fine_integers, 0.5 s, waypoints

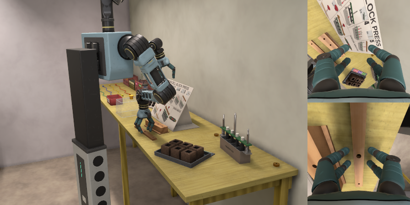R 278 54 24, 0 -1 -100, -99 17 0, 41, tips 18 -29 131, 19 28 131, -19 28 131, -19 -28 131. L 482 63 322, 34 -13 -93, 73 -60 34, 42, tips 18 29 131, 19 -29 131, -19 -29 131, -19 29 131. Base. Camera -649 -1402 622, 55 80 -24, 82 -57 -4
27807,5373,2424,20232,-23973,44,4064,1835,-2854,13082,1857,2831,13117,-1857,2842,13067,-1857,-2825,13089,48168,6332,32209,25674,12445,3637,4193,1827,2892,13100,1857,-2921,13118,-1857,-2872,13097,-1857,2892,13123,0,0,0

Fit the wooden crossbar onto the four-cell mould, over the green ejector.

27814,5397,1579,20240,-23994,68,4024,1835,-2838,13080,1857,2805,13116,-1857,2890,13088,-1857,-2860,13096,48143,6362,32214,25682,12444,3638,4151,1827,2848,13099,1857,-2864,13117,-1857,-2810,13096,-1857,2908,13120,2,-17,-2
